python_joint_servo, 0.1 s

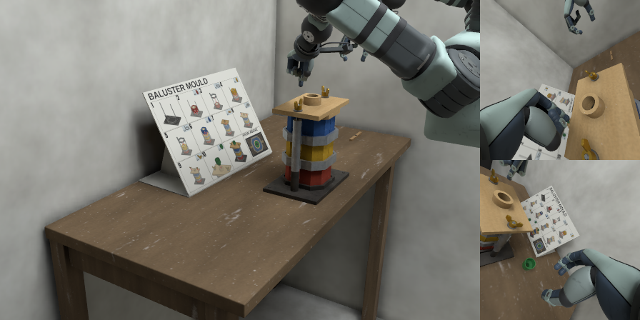R joints 156 71 54 122 70 -12 -56, 433 -291 322, 0 1 -100, 94 34 0, 38, tips 12 14 105, 20 64 105, 5 64 106, -8 34 55. L joints 132 33 65 121 37 5 -42, 465 9 296, 13 -13 -98, -69 70 -18, 0, tips 18 -37 68, 15 -41 105, 5 -37 63, -8 -34 55. Torso joints 751. Base. Camera -103 1221 598, 49 -79 -36, -85 -53 0
right.servo_j([2.719, 1.242, 0.942, 2.134, 1.217, -0.211, -0.981])
right.gripper.move(0.038)
right.move_thumb(0.012, 0.014, 0.105)
right.move_index(0.020, 0.064, 0.105)
right.move_middle(0.005, 0.064, 0.106)
right.move_ring(-0.008, 0.034, 0.055)
left.servo_j([2.302, 0.574, 1.141, 2.110, 0.650, 0.080, -0.739])
left.gripper.move(0.000)
left.move_thumb(0.018, -0.037, 0.068)
left.move_index(0.015, -0.041, 0.105)
left.move_middle(0.005, -0.037, 0.063)
left.move_ring(-0.008, -0.034, 0.055)
torso.move(0.751)
base.move(0.000, 0.000, 0.000)

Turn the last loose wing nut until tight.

right.servo_j([2.719, 1.242, 0.942, 2.133, 1.218, -0.212, -0.981])
right.move_thumb(0.013, 0.014, 0.105)
left.servo_j([2.314, 0.645, 1.124, 2.135, 0.654, 0.058, -0.784])
left.move_index(0.014, -0.041, 0.105)
